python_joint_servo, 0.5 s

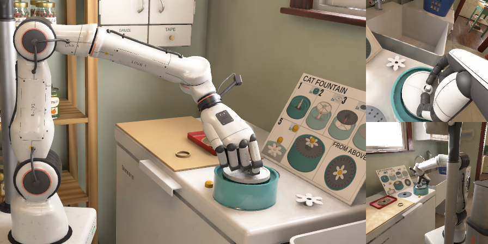R joints -11 -5 113 -58 62 86, 610 -2 73, 29 13 -95, 42 -91 0, 12, tips 24 43 154, 25 87 156, 9 64 89, -14 60 80, -31 60 73. Torso joints 306. Base. Camera 441 -1340 596, 0 96 -28, 100 2 4
arm.servo_j([-0.190, -0.095, 1.979, -1.013, 1.076, 1.500])
arm.gripper.move(0.012)
arm.move_thumb(0.024, 0.043, 0.154)
arm.move_index(0.025, 0.087, 0.156)
arm.move_middle(0.009, 0.064, 0.089)
arm.move_ring(-0.014, 0.060, 0.080)
arm.move_little(-0.031, 0.060, 0.073)
torso.move(0.306)
base.move(0.000, 0.000, 0.000)

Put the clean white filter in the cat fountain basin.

arm.servo_j([-0.191, -0.080, 2.020, -1.028, 1.026, 1.565])
arm.gripper.move(0.011)
arm.move_thumb(0.024, 0.042, 0.154)
arm.move_index(0.025, 0.088, 0.156)
arm.move_ring(-0.014, 0.059, 0.080)
arm.move_little(-0.031, 0.060, 0.072)
